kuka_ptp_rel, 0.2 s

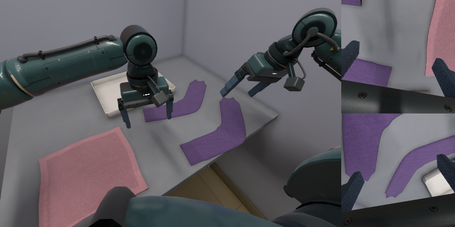R joints 28 76 -6 120 -88 92 -145, 404 -339 984, 31 26 -92, -4 96 26, 110. L joints 91 6 -83 89 91 -97 84, 414 -53 943, 0 0 -100, 0 100 0, 110. Torso joints 332. Base. Head -17 45. Camera 109 -25 1263, 68 -21 -70, -30 -96 0

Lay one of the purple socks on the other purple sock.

SET_base({forward 27.4, left -6.5, turn_left -2.47})
